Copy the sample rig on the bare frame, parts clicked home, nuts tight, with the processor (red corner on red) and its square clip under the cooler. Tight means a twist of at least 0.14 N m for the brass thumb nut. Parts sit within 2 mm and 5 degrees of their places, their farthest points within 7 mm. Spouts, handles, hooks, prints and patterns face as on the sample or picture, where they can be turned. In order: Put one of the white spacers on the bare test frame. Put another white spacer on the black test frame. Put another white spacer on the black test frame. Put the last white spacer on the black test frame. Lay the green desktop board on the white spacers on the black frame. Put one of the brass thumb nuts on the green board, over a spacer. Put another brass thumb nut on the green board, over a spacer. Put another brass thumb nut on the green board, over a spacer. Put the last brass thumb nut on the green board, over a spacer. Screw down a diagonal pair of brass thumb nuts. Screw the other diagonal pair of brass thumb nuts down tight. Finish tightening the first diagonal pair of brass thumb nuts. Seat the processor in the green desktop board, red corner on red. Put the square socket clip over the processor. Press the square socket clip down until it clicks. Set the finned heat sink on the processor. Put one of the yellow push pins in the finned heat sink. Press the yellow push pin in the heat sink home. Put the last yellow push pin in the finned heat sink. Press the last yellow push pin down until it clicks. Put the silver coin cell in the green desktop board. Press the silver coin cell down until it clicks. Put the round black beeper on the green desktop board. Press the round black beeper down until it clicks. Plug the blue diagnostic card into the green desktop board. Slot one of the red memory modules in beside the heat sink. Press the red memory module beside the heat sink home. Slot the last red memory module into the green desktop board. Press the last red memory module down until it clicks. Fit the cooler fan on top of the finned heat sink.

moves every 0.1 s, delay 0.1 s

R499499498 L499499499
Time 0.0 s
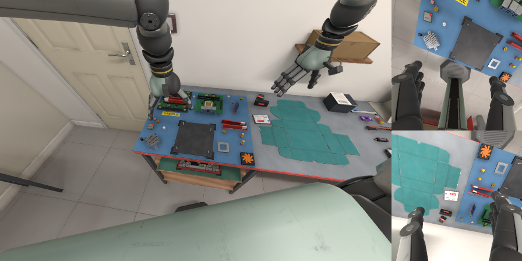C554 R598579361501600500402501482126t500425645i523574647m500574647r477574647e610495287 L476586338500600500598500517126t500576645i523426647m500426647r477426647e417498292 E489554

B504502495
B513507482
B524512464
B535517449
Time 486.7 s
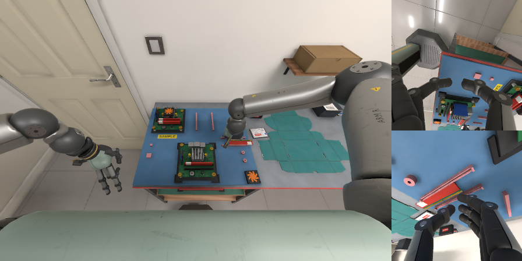C554 R553653353522591536414501551005t500488645i523510646m500511647r477511646e595544315 L416637304517598504483499599016t500518629i523397629m500484631r477399630e354549250 E500554

R501465499
R501478499e499485498
R501493499
hold
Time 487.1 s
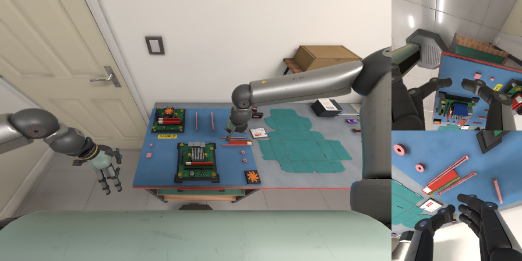C554 R553639354522591536414500551005t500488645i523510646m500511647r477511646e597536313 L416638304517598504483499599016t500518629i523397629m500484631r477399630e354549251 E500554

hold
hold
B500500494
B500500484
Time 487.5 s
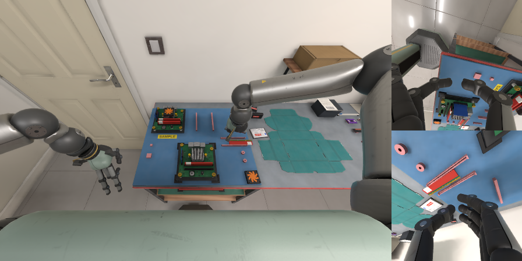C554 R553640353522591536414501551005t500488645i523510646m500511647r477511646e597535313 L416638304517598504483499599016t500518629i523397629m500484631r477399630e354549250 E500554

B500500472
B500500461
B500500450
B500500442
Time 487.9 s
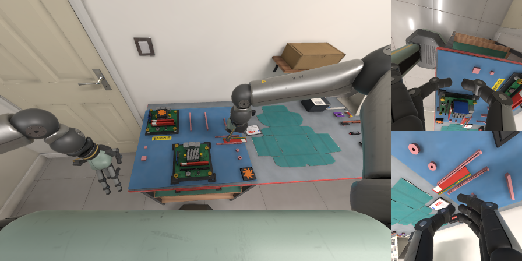C554 R553639354522591536414501551005t500488645i523510646m500511647r477511646e597535313 L416638304517598504483499599016t500518629i523397629m500484631r477399630e354549251 E500554

B500500435
B500500429
B500500425
B500500423
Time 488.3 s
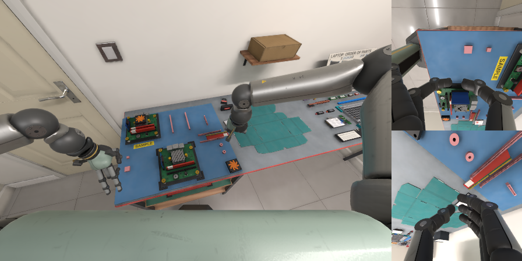C554 R553640353522591536414501551005t500488645i523510646m500511647r477511646e597535313 L416638304517598504483499599016t500518629i523397629m500484631r477399630e354549251 E500554

B500500421
R501499499 B500500423
B500500426
B500500430
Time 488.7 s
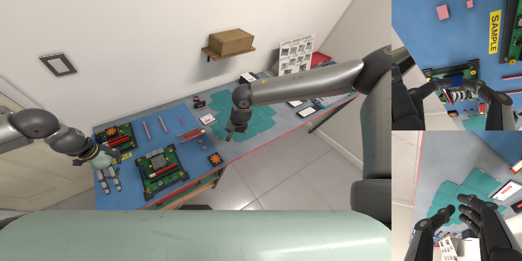C554 R553640353522591536414501551005t500488645i523510646m500511647r477511646e597535312 L416638304517598504483499599016t500518629i523397629m500484631r477399630e353549250 E500554

B500500438
B500500447
B500500455
B500500466
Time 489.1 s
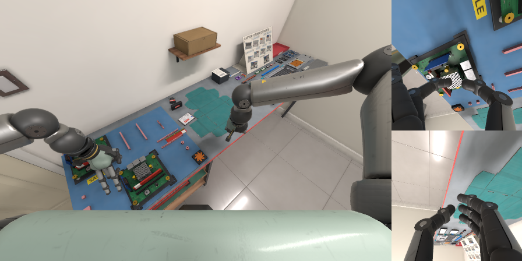C554 R553640353522591536414500551005t500488645i523510646m500511647r477511646e597535313 L416638304517598504483499599016t500518629i523397629m500484631r477399630e353549250 E500554

B500500478
B500500489
hold
hold
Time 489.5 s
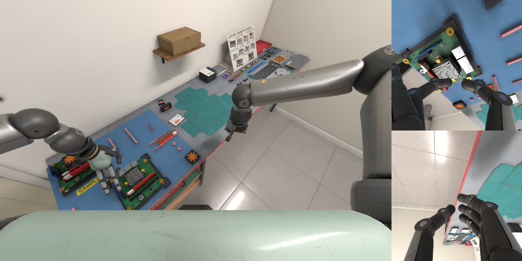C554 R553640353522591536414500551005t500488645i523510646m500511647r477511646e597535313 L416638304517598504483499599016t500518629i523397629m500484631r477399630e353549251 E500554

hold
hold
L504500504500505500500m500499500
L509501510500512501500t500504500m500496500
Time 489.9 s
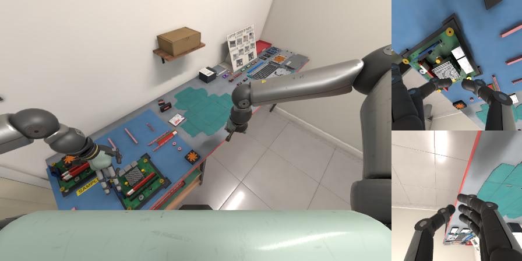C554 R553639354522591536414501551005t500488645i523510646m500511647r477511646e597535313 L416638304517598504483499599016t500518629i523397629m500484631r477399630e354549251 E500554

L515502519500522502500t500507500m500492500
L521503528499531502500t500511500m500490500
L526504535499538503500t500512501m500489500
L529505538500542503500e537483570
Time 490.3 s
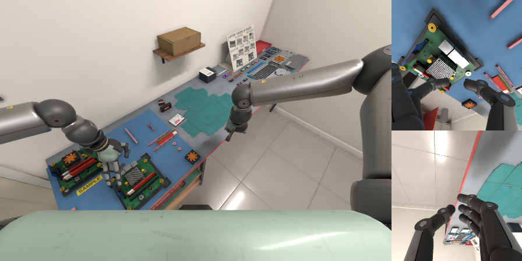C554 R553639354522591536414501551005t500488645i523510646m500511647r477511646e597535313 L422639312515599498514500599027t500523629i523397629m500478631r477399630e358544268 E500554

L530505538501544503500e541484564
L529504538502544503500e545488557
L530504538502544502500t500501500e548493551
L529505537502544502500e547492543
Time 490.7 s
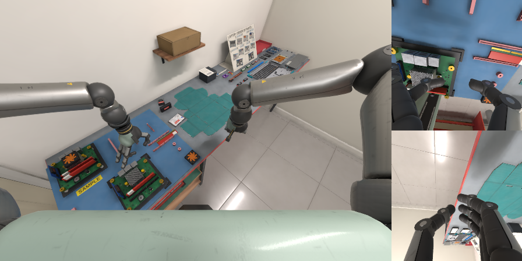C554 R553640353522591536414501551005t500488645i523510646m500511647r477511646e597535312 L433642328507599491571501571043t500531630i523397629m500470631r477399630e375538294 E500554

L528506536503543502500
L528505537503543501500
L528505537503544501500
L528505537504544500500
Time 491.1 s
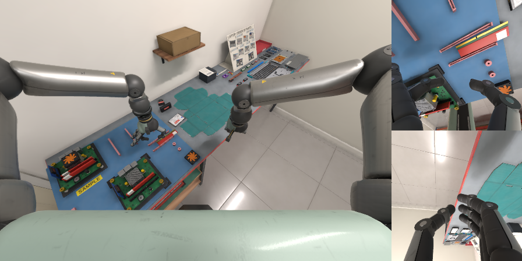C554 R553640353522591536414501551005t500488645i523510646m500511647r477511646e597535312 L446644345498600492599503513044t500532629i523397629m500470631r477399630e396536311 E500554

L528505537504543499500
L527506536504542499500
L524513533503536499500
L520520527502527499500
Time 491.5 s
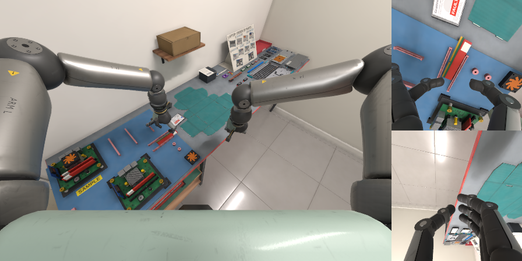C554 R553640353522591536414501551005t500488645i523510646m500511647r477511646e597535312 L458647361496600500587503450044t500532629i523397629m500470631r477399630e414535319 E500554

L511526515502515500500
L504527505
L499521499
L499512498
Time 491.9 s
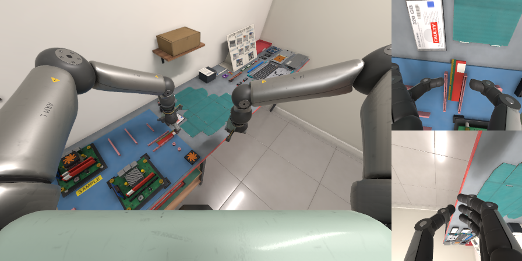C554 R553640353522591536414500551005t500488645i523510646m500511647r477511646e596535312 L464658369496600502571504429044t500532629i523397629m500470631r477399630e424542322 E500554

L499506498
L499501499
hold
hold
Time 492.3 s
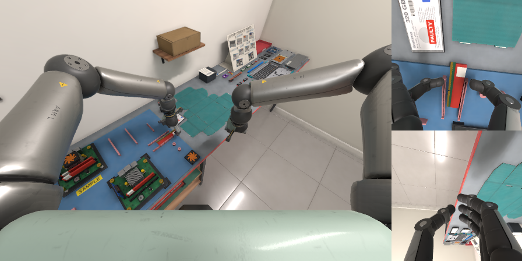C554 R553640353522591536414500551005t500488645i523510646m500511647r477511646e597535312 L464661369496600503571505430044t500532629i523397629m500470631r477399630e425545322 E500554

hold
L500499499
hold
L499499499
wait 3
L500504499500501499500
L500509499
L500513499
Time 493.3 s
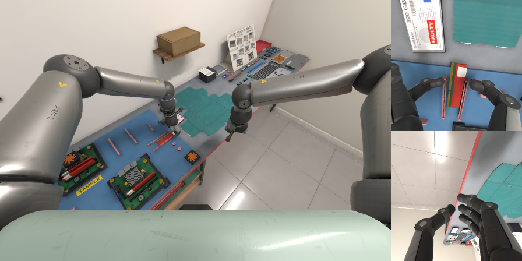C554 R553640353522591536414500551005t500488645i523510646m500511647r477511646e597535312 L464662369497600503571504429044t500532629i523397629m500470631r477399630e425545322 E500554

L500515499501500500500
L500513499
L500508498
hold
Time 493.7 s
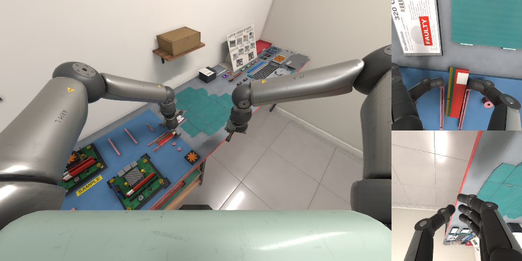C554 R553640353522591536414500551005t500488645i523510646m500511647r477511646e597535312 L464668369497600503571504429044t500532629i523397629m500470631r477399630e426549322 E500554

L500500499
hold
hold
L499500499
L499501499t500500499
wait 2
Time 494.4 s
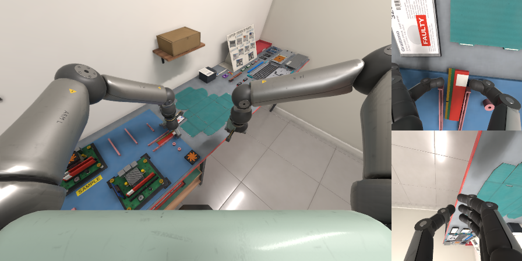C554 R553640353522591536414500551005t500488645i523510646m500511647r477511646e597535312 L464669369497600504571504429044t500532629i523397629m500470631r477399630e426550323 E500554

hold
Lt500497501m500502500
Lt500494501m500505500
Lm500505500
Lm500505500
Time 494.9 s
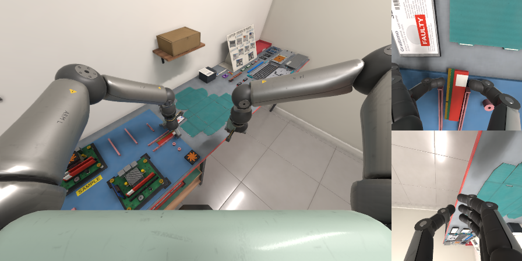C554 R553640353522591536414500551005t500488645i523510646m500511647r477511646e596535312 L464669369497600503571504429039t500530629i523397629m500473631r477399630e426550323 E500554

Lt500496500m500505500
Lm500505500
Lt500497500m500505500
Lt500501500m500501500
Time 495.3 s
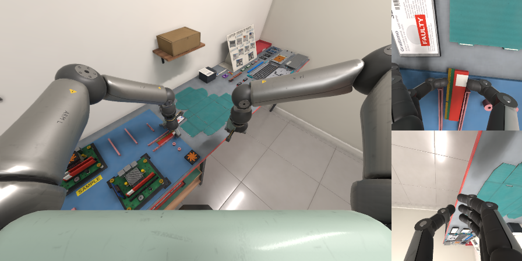C554 R553640353522591536414500551005t500488645i523510646m500511647r477511646e596535312 L464669369497600503571504429031t500527629i523397629m500478631r477399630e426550323 E500554

Lt500498499i500503502m500505498r500500499
L499498499i500504504m500505497r500501501
L500495499t500496499i500505504m500506498r500501501
L500493499i500504504
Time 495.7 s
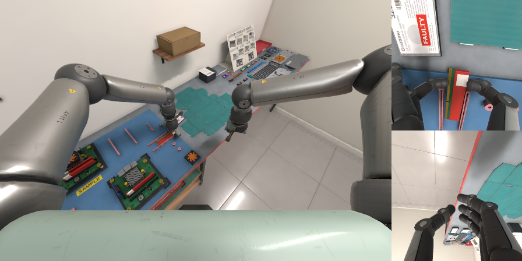C554 R553640353522591536414500551005t500488645i523510646m500511647r477511646e597535312 L463669369497600504571504429030t500527629i523399631m500479630r477401632e426550323 E500554

L500491499t500495499m500507498r500501500
L500489499t500495498i500503503m500508497r500502501
L500487499t500494498i500501500m500509496r500502501
L499485499m500510495r500505504
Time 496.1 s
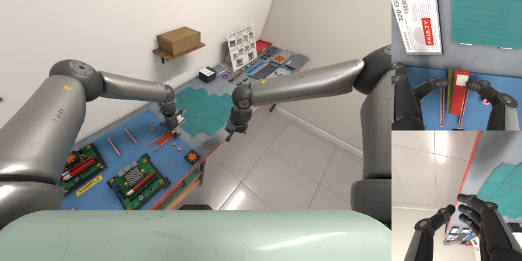C554 R553640353522591536414500551005t500488645i523510646m500511647r477511646e597535312 L464665369497600504571505429029t500526629i523403635m500479631r477403633e425548322 E500554

L499483499t500493498i500501500m500511495
L500485499t500493497i500504503m500512494r500505504
L500489499
L500495498t500492496i500505503m500514493r500503502
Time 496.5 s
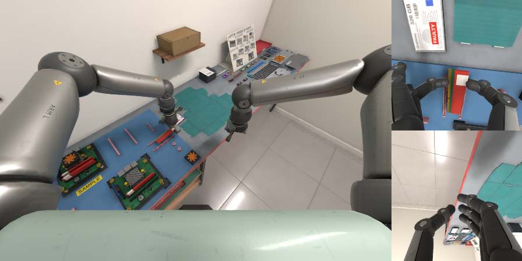C554 R553640353522591536414500551005t500488645i523510646m500511647r477511646e597535312 L464659370497600504571505429029t500526629i523406636m500479631r477407637e424543322 E500554

Lt500491496i500504503m500515493
L500499499
Lt500490496i500503502m500516492r500503502
Lm500517491
hold
Lt500489495i500502501m500519490r500502501
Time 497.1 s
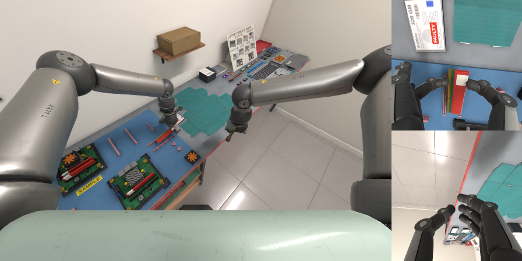C554 R553640353522591536414500551005t500488645i523510646m500511647r477511646e597535312 L464658369497600504571505429029t500525629i523412640m500479631r477411639e423542322 E500554

hold
L500498499t500488494i500503502m500520489r500503501
L500492499t500487494i500503502m500521488r500503502
L500486499i500503502r500504502e501489499
L499479498t500486493i500503501m500522487r500504502
L499475496
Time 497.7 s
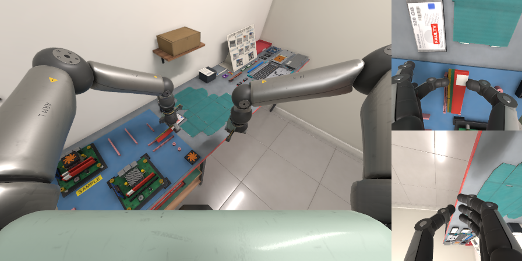C554 R553640353522591536414501551005t500488645i523510646m500511647r477511646e597535312 L464655369497600504571505429029t500525629i523416642m500479631r477415642e423540321 E500554

L499475494500495500500t500485493i500503501m500524486r500503501
L500479491500490500500
L500480488500486500500t500484492i500502501m500525484r500502501
L499479485500483500500
